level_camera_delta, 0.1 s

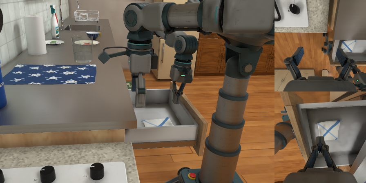R 169 382 852, -6 100 -2, -99 -6 -13, 0. L 11 271 605, 0 100 1, -11 -1 99, 96. Base. Camera 1290, 1 38 92, 100 -4 0

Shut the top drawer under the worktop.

R507500496500500499500 L500500500500500500500 B500500500
